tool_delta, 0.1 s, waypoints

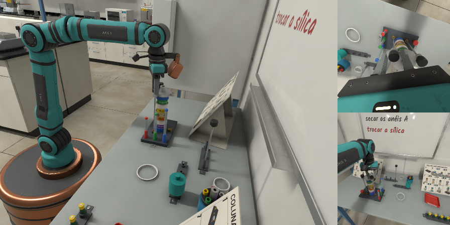R -35 339 812, 0 100 0, -22 0 97, 36. Camera 588, 3 49 87, 100 -7 0

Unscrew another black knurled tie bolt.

R500500500500499611500
